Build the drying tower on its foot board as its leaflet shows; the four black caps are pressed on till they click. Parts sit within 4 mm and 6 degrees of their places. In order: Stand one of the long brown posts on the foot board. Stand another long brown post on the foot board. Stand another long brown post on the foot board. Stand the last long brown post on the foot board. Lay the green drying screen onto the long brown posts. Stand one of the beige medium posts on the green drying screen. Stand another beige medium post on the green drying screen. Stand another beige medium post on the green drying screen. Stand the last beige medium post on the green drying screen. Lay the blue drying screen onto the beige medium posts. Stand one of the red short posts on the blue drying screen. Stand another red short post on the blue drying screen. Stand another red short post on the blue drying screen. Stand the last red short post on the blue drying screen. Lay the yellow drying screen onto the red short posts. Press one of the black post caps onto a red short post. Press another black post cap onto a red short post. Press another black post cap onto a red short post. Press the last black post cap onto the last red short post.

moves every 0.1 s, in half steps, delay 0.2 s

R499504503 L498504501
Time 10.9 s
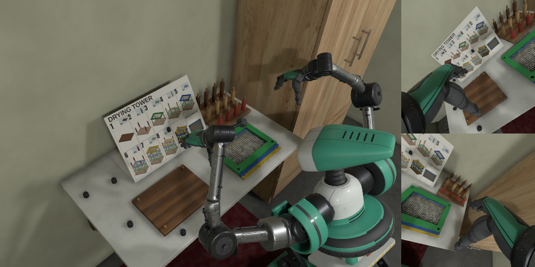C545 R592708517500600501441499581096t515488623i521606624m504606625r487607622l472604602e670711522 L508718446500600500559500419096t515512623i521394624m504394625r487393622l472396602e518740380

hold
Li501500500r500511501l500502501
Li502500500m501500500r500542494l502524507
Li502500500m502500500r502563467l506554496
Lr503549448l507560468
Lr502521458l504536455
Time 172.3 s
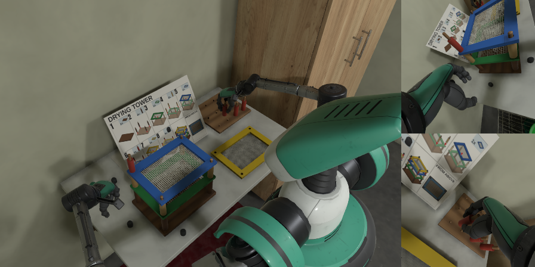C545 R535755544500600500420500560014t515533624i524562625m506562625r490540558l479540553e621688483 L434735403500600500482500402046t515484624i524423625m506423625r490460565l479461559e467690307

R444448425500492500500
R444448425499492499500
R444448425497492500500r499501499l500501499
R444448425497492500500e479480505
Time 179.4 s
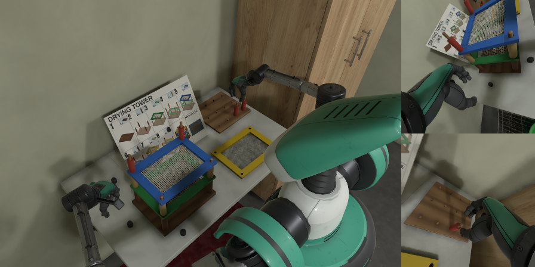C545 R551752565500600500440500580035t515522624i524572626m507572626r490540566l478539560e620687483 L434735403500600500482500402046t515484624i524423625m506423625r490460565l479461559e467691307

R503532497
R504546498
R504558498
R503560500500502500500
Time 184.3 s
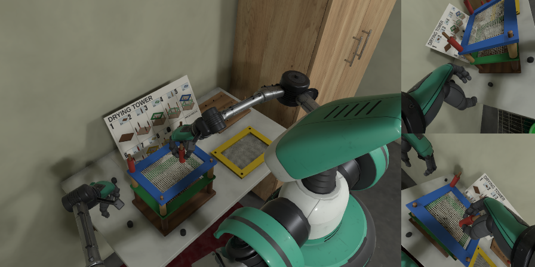C545 R491713440501600500413501549014t515533623i524560625m506562625r490543556l478542551e582672478 L434735403500600500482500402046t515484624i524423625m506423625r490460565l479461559e467690307

R450484406499490501500e425480448
R453488412500492500500
R463502428501494501500
R475524453500496503500
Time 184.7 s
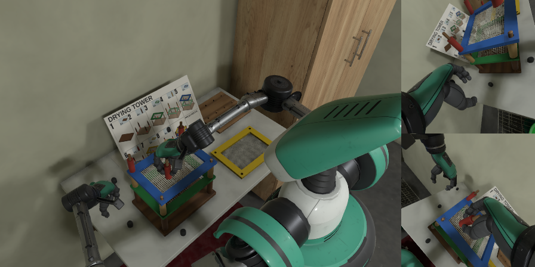C545 R479709417501600500409501542014t515533623i524560625m506562625r490543556l478542551e566670467 L434735403500600500482500402046t515484624i524423625m506423625r490460565l479461559e467690307

R487530475
R497518492499498501500
hold
R501502501500500500500
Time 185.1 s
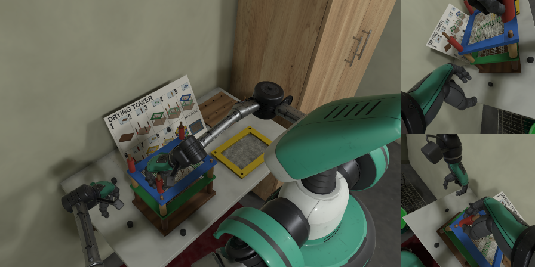C545 R475712408500600500408500540014t515533623i524560625m506562625r490543556l478542551e558670460 L434735403500600500482500402046t515484624i524423625m506423625r490460565l479461559e467690307

hold
R500508500
R501520501501500501500
R504530501503500503500
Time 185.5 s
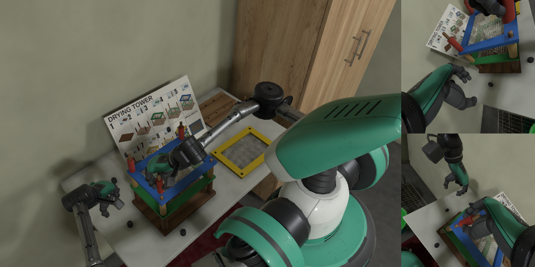C545 R475713408500600500408500540014t515533623i524560625m506562625r490543556l478542551e558671460 L434735403500600500482500402046t515484624i524423625m506423625r490460565l479461559e467690307

R504534501503500503500
R503532500
R500526500
R500524500e500500500
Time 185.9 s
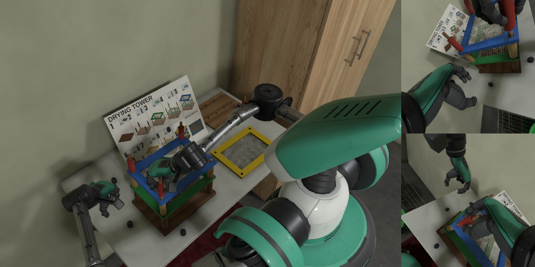C545 R475718408499600502408498540014t515533623i524560625m506562625r490543556l478542551e558673460 L434735403500600500482500402046t515484624i524423625m506423625r490460565l479461559e467690307

R500524500
R500520500
hold
hold
